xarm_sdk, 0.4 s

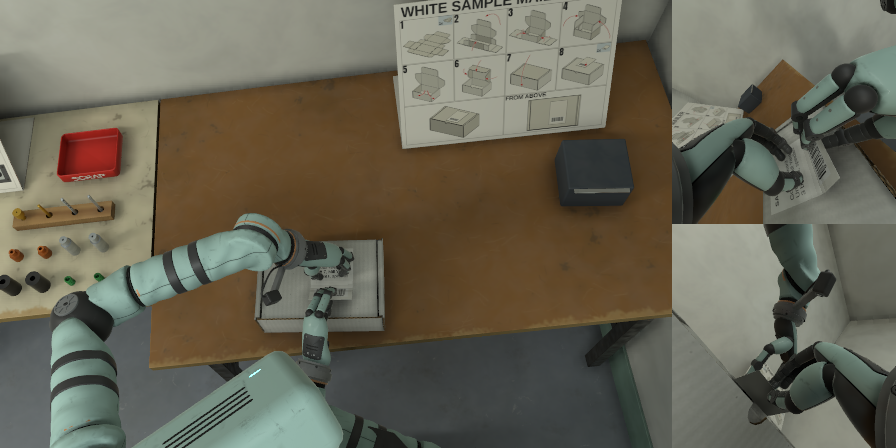R 396 -18 116, 84 -30 -45, 45 -8 89, 12, tips 12 27 104, 18 52 105, 4 52 105. L 447 -22 107, 1 -1 -100, -22 97 -2, 25, tips 12 -21 104, 18 -59 106, 3 -59 105. Base. Camera 23 -119 1189, 43 7 -90, -3 -100 -9
right.set_servo_cartesian([396.2, -18.2, 116.3, 116.7, 4.2, 72.2])
right.set_gripper_position(126)
right.move_thumb(11.9, 27.4, 104.4)
right.move_index(17.6, 51.9, 105.2)
right.move_middle(3.6, 52.0, 105.3)
left.set_servo_cartesian([446.7, -22.2, 107.1, -179.1, 0.2, -167.1])
left.set_gripper_position(269)
left.move_thumb(12.4, -20.6, 104.1)
left.move_index(17.6, -58.7, 105.5)
left.move_middle(3.3, -58.6, 104.7)
base.move(0.0, 0.0, 0.0)

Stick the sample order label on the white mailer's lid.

right.set_servo_cartesian([396.6, -18.4, 116.1, 116.7, 4.2, 72.2])
right.set_gripper_position(132)
right.move_thumb(12.1, 26.7, 103.9)
right.move_index(17.6, 52.0, 105.5)
right.move_middle(3.8, 51.9, 105.6)
left.set_servo_cartesian([447.0, -22.2, 87.1, -179.2, 0.0, -167.2])
left.set_gripper_position(277)
left.move_thumb(12.5, -20.0, 104.1)
left.move_index(17.5, -58.7, 105.4)
left.move_middle(3.4, -58.9, 104.8)
base.move(0.0, -0.2, 0.0)
